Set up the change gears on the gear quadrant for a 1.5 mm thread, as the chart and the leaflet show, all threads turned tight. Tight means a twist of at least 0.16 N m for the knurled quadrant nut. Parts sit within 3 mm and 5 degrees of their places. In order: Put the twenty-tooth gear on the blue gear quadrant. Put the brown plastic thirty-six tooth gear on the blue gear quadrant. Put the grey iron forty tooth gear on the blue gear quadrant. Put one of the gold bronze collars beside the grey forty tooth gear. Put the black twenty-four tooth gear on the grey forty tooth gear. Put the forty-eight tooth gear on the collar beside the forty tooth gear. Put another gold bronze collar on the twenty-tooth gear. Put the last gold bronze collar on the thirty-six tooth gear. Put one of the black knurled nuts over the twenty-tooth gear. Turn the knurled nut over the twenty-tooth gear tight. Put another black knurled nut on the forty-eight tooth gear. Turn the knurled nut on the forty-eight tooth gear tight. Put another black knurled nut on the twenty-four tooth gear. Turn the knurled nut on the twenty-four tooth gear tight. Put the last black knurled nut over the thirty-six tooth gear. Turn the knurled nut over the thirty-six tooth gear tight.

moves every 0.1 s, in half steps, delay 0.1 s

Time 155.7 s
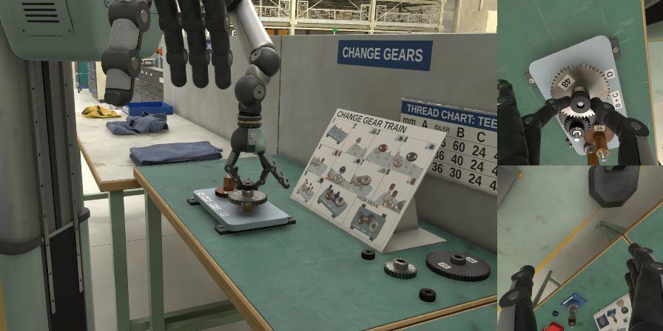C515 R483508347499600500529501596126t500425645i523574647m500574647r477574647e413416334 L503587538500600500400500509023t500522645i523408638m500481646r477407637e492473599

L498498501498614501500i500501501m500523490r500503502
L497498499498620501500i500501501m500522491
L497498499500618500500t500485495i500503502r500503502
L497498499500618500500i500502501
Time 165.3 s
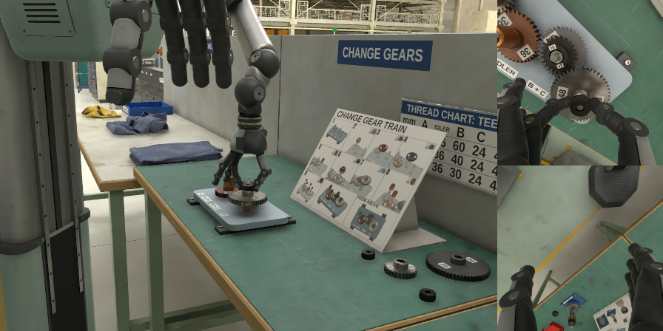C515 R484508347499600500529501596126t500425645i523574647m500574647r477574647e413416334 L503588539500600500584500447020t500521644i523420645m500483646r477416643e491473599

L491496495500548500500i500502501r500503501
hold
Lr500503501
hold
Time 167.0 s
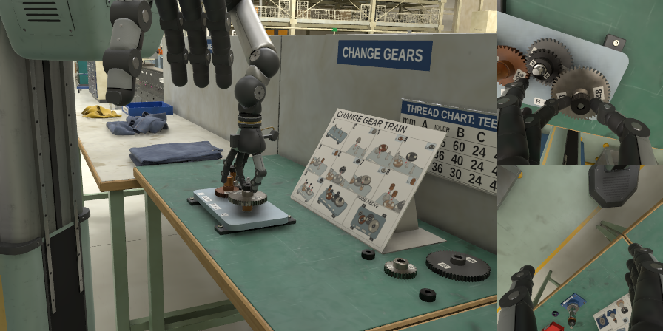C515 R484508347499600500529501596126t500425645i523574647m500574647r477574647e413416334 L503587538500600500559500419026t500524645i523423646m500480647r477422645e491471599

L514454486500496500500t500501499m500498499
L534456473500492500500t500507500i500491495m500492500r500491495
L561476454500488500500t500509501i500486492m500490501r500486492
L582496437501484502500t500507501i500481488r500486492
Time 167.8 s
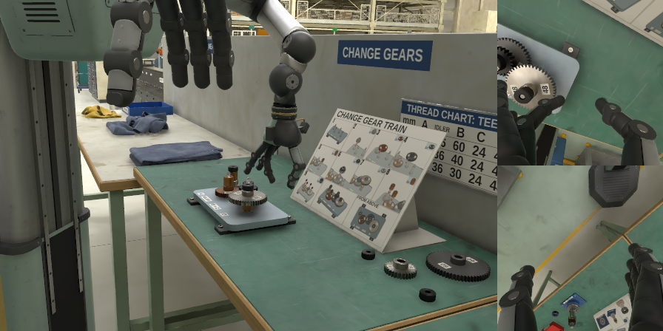C515 R484508347499600500529501596126t500425645i523574647m500574647r477574647e413416334 L528581519499600500572500430043t500531645i523400632m500470647r477403633e516478581

L585532432499484498500r500496497
L586532431500484500500
L587534433500484500500
L585534433499484498500r500499499
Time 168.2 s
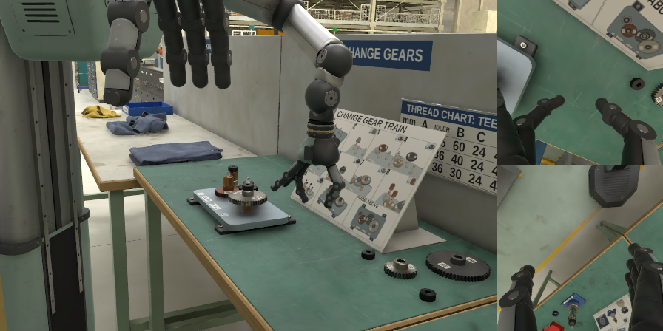C515 R483508347499600500529501596126t500425645i523574647m500574647r477574647e413416334 L549589501499600500581501442043t500531645i523397629m500470647r477399631e529484563

L576532442499486498500
L565528448499488498500
L550522458501490497500r500498498
L537516470501492497500
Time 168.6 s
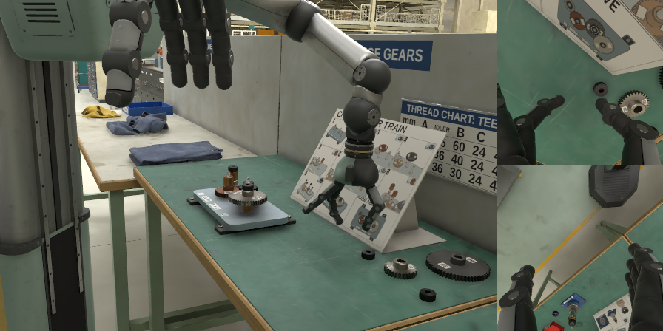C515 R484508346499600500529501596126t500425645i523574647m500574647r477574647e413416334 L563596491499600500586501449043t500531645i523398629m500470647r477399631e535489547

L527510481499494498500
L515504490
L505500496
L500500500499500498500r500497497
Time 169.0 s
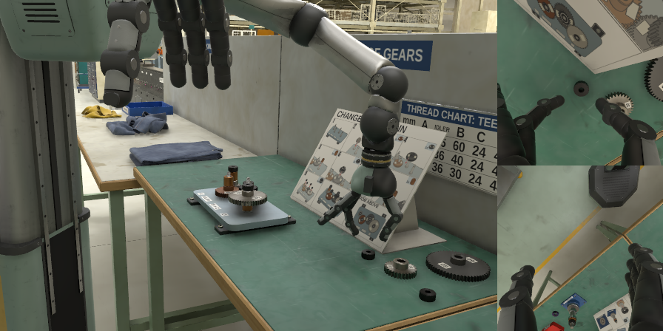C515 R483508346499600500529500596126t500425645i523574647m500574647r477574647e413416334 L568598486499600500588501452043t500531645i523398629m500470647r477399631e536491542

hold
hold
hold
hold
L498498505
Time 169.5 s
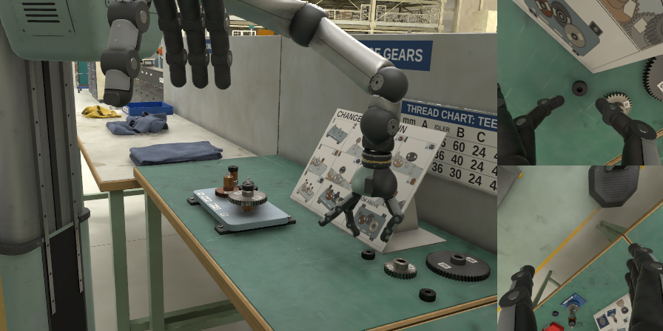C515 R483508346499600500529500596126t500425645i523574647m500574647r477574647e413416334 L568598486500600500588500452043t500531645i523397629m500470647r477399631e536491542

hold
hold
hold
L498512501
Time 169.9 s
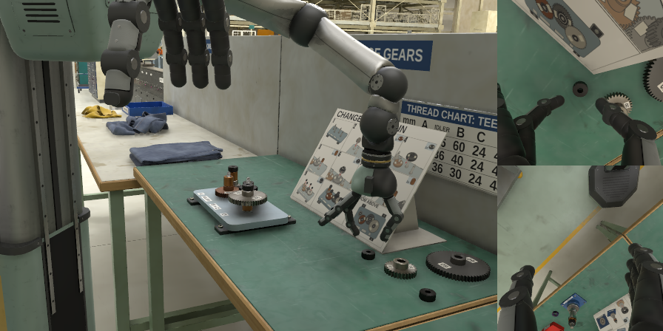C515 R483508347499600500529501596126t500425645i523574647m500574647r477574647e413416334 L568598487500600500588500452043t500531645i523397629m500470647r477399631e536491542

L498528501
L496536501
L498534501t500499500m500502500r500498498
L498528501t500495500m500506500
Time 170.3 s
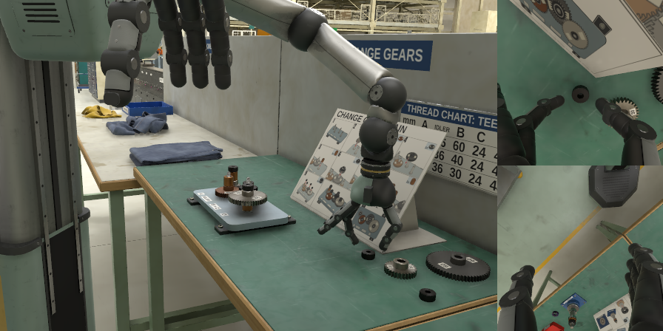C515 R483508346499600500529500596126t500425645i523574647m500574647r477574647e413416334 L568605487500600500588500452043t500531645i523397629m500470647r477399631e535494540

L498522501t500492500m500509500
L499514503t500489500m500511500
L499508503t500492498i500501501m500512496r500498499
L498504501t500499500i500500499m500501500r500497498
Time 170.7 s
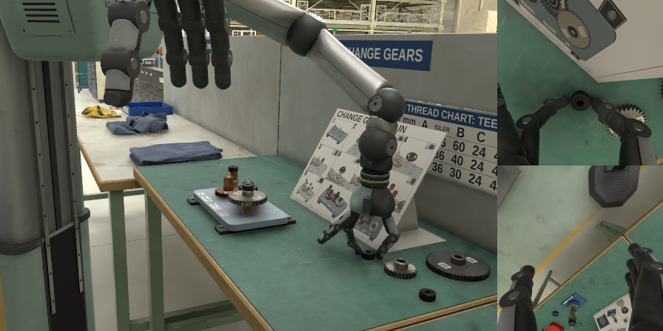C515 R483508346499600500529500596126t500425645i523574647m500574647r477574647e413416334 L568609487500600500588500452025t500523645i523398629m500480646r477399631e535496538

Lt500492498i500501501m500513496r500499499
Lt500480493i500503503m500530487r500502502
Lt500470485i500505504m500544473r500506505
L499496503i500507506m500542474r500507506
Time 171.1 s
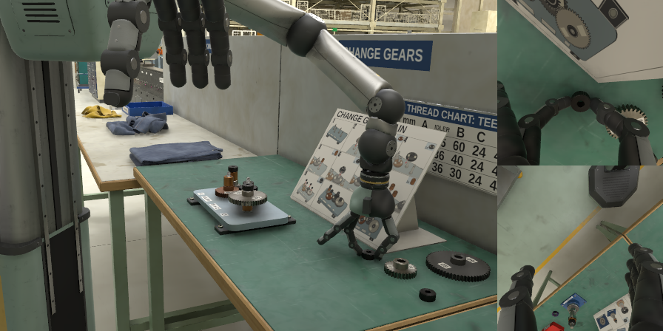C515 R483508346499600500529500596126t500425645i523574647m500574647r477574647e413416334 L568609486500600500588500452021t500521644i523403634m500482646r477402633e535496538

L496482501500498500500t500472487i500506505m500540477r500508506
L494462496500492500500t500474488i500507505m500538478r500506505
L488444481500480500500t500475489m500537480r500506504e510474503
L480432467500464500500t500476489
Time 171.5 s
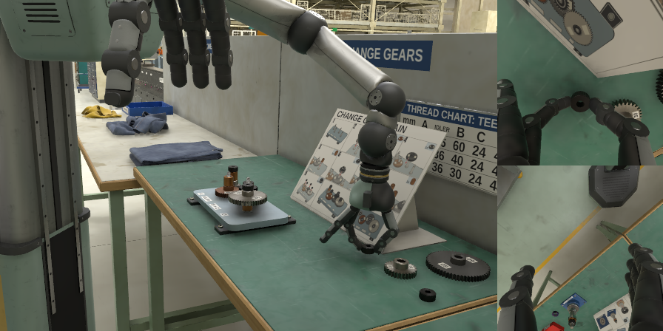C515 R483508347499600500529501596126t500425645i523574647m500574647r477574647e413416334 L567602485500600500591500459021t500521644i523411640m500482646r477409639e536493540

L467422451500446500500t500476490m500536481r500502501
L461414436500430500500t500477490i500498499e514476475
L458412427500420500500m500535481e521460457
L457418425500418500500e524446447
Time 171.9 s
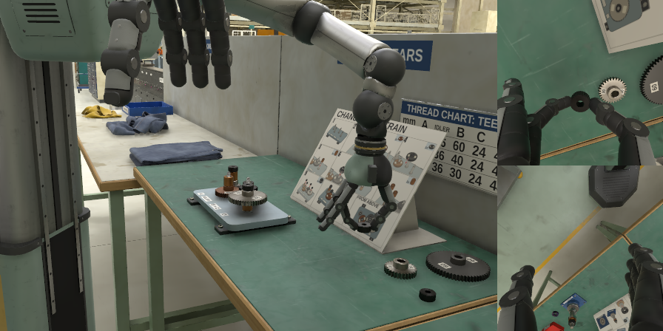C515 R483508347499600500529501596126t500425645i523574647m500574647r477574647e413416334 L560584471501600500600499507021t500521644i523413641m500482646r477416643e539487536

L454422424500416500500e525434434
L453420422500412500500t500478491m500534482e522426426
L452422422498412501500e517416420
L452424422498410501500e510408418
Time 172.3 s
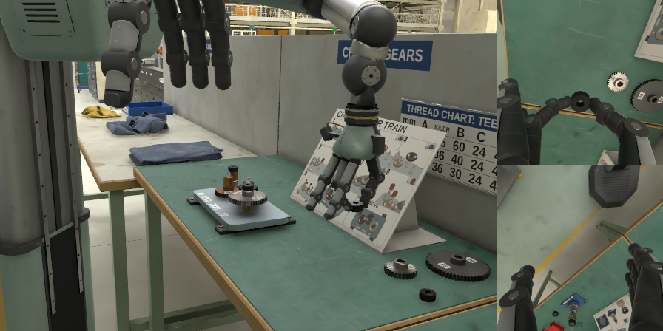C515 R483508346499600500529501596126t500425645i523574647m500574647r477574647e413416334 L550567454501600500576500565021t500521644i523411640m500482646r477416643e543471522

L451424421499408503500e499398412
Re506496500 L450422419499408503500e488406410
L451420416500406500500e478418408
L447426418500404500500e471436412
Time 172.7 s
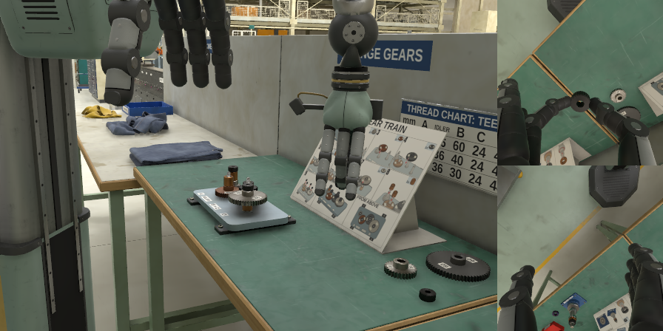C515 R483509346499600500529500596126t500425645i523574647m500574647r477574647e413416334 L539551436500600500517500598021t500521644i523411640m500482646r477416643e541451503

L450422414497404499500e465434419
L449426417498404501500m500534483e460442421
L453430422498410501500e460456428
L457438431498422501500e464474437
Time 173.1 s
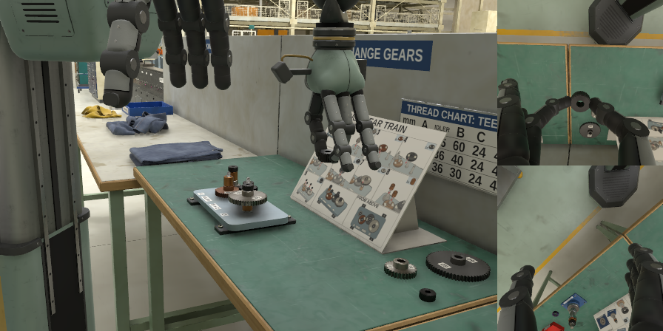C515 R483508346499600500529501596126t500425645i523574647m500574647r477574647e413416334 L527533415500600500443500582021t500521644i523411640m500482646r477416643e533438486

L466450447498438501500m500533483e467478451
L472460457498450501500e468478459
L480472471500464500500e477486468
L488484486500480500500
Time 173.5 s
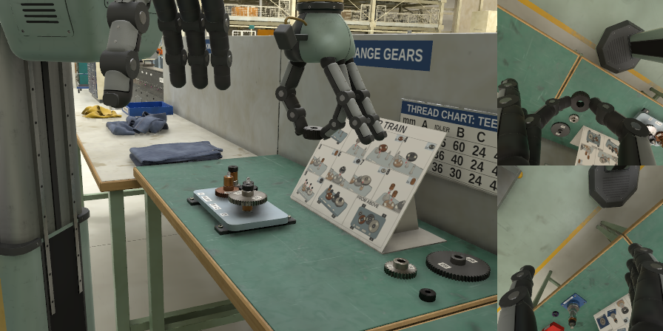C515 R483508346499600500529501596126t500425645i523574647m500574647r477574647e413416334 L522526406500600500420500560021t500521644i523411640m500482646r477416643e527433477

L494490496497490499500
hold
L499498503500500500500
hold
